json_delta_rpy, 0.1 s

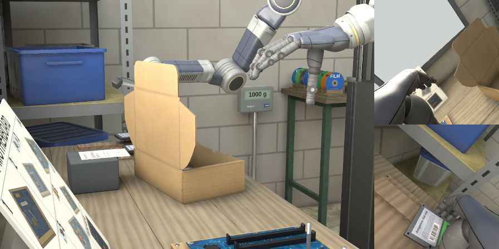R 522 -416 864, 9 -1 -100, -6 -100 0, 65, tips 15 6 124, 21 86 125, 4 86 125, -13 86 122, -27 83 109. L 518 291 1083, 37 -21 -91, -78 45 -42, 96, tips 15 12 123, 21 -106 124, 4 -106 125, -13 -107 122, -28 -104 102. Base. Camera 1116 977 1186, -49 -85 -19, -87 50 -1

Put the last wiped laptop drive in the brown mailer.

{"right": {"position": {"x": 0.7, "y": 1.5, "z": 20.5}, "rotation": {"roll": 0.0, "pitch": 0.0, "yaw": 0.4}, "grip": 0.52}}
